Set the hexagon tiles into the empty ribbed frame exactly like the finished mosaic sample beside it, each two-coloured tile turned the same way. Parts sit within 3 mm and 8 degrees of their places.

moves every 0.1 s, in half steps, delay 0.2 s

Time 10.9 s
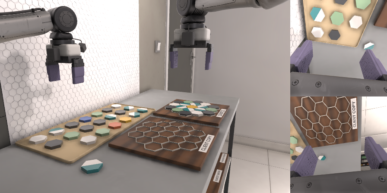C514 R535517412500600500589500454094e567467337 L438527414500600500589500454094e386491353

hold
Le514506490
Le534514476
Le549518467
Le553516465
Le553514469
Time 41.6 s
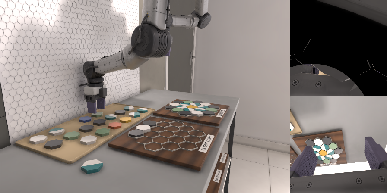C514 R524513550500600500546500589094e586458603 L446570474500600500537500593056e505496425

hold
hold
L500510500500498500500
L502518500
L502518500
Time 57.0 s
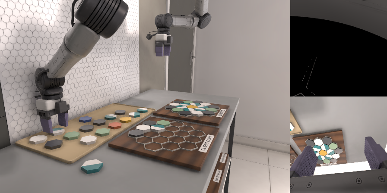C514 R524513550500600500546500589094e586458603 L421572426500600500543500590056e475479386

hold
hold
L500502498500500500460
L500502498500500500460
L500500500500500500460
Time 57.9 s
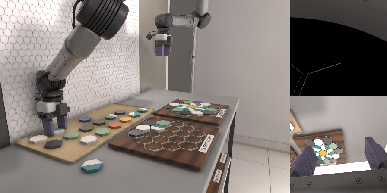C514 R524513550500600500546500589094e586458603 L421574426500600500543500590046e475480387

L504480501500500500490
L517468496
L537462495
L566464491
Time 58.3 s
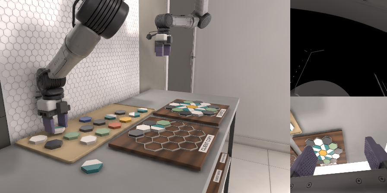C514 R524513550500600500546500589094e586458603 L422571426500600500543500590046e475479386

L588470490e541478435
L603480488502502500500
L609490487
L609498487
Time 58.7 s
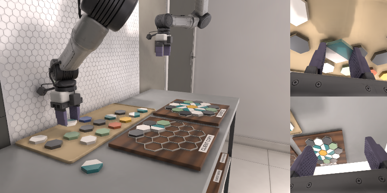C514 R524514550500600500546500589094e586458603 L436564424500600500543501590046e482476374

L609502487
L607502487
L607500487500502500500
L607500489
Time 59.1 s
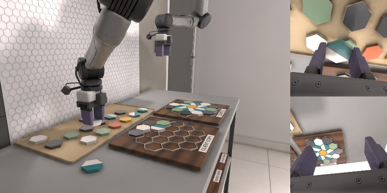C514 R524513550500600500546500589094e586458603 L459563422500600500544500590046e493472364

L607500489
L609500487
L609500487
L601506488498502498500
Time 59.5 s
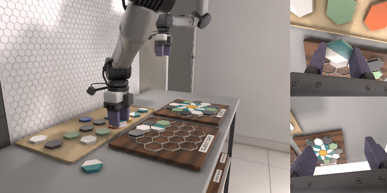C514 R524513550500600500546500589094e586458603 L481563419499600500545500589046e505469359

L586512492
L566516493
L545514494500500500500
L525510495
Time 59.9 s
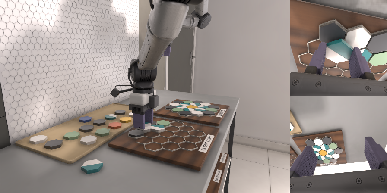C514 R524513550500600500546500589094e586458603 L501565417500600500545500589046e518467356

hold
L502502500
hold
hold
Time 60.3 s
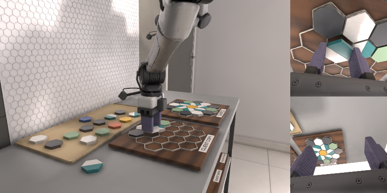C514 R524513550500600500546500589094e586458603 L506567416500600500546500589046e522467357

L500508500
L500516500
L500518502
L500512502
L500506500
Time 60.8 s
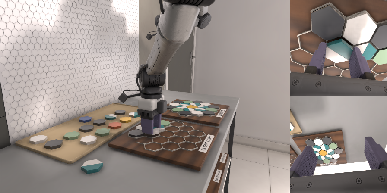C514 R524513550500600500546500589094e586458603 L506569416500600500545500589046e522468358

L500502500500500500510
hold
L500500500
hold
hold
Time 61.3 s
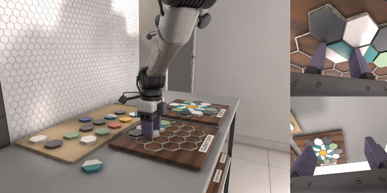C514 R524513550500600500546500589094e586458603 L506570417500600500545500589046e522469359

hold
L500498500
L498486500
L492476499
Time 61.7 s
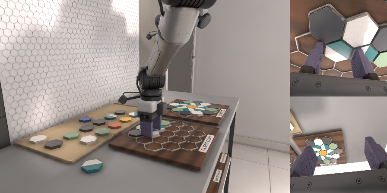C514 R524513550500600500546500589094e586458603 L506570417500600500545500589056e522469358

L470476500e471490488
L443482500500502500500
L411492502
L393498501500502500500
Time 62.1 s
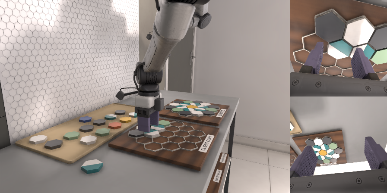C514 R524513550500600500546500589094e586458603 L502566416500600500546500589056e520467357

L383500502500502500500
L380498503500504500500
L383500502
L383500502500502500500
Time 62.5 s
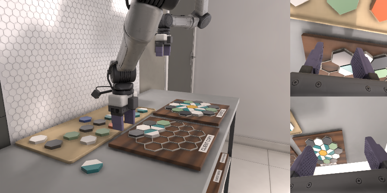C514 R524513550500600500546500589094e586458603 L477565417500600500548500588056e503469358

L383506502500502500500
L383510502
L399516502500502502500
L417518502500504502500
